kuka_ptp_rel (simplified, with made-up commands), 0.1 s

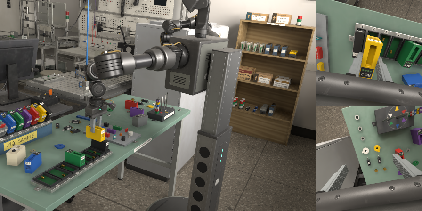R joints 123 47 -126 108 -73 18 139, 495 -375 313, 0 0 -100, -13 99 0, 110. L joints 99 88 -120 126 -72 -12 132, 291 509 144, 0 -1 -100, -11 99 -1, 32. Torso joints 806. Base. Camera -720 1555 761, 51 -80 -31, -82 -56 9

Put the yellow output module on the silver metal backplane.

R: PTP_REL {A1 0.11, A2 0.09, A3 0.04, A4 0.26, A5 -0.04, A6 -0.05, A7 0.16}
L: PTP_REL {A1 -2.27, A2 -0.76, A3 -1.14, A4 -1.34, A5 3.39, A6 -1.23, A7 -1.26}
L: GRIP(22.3)
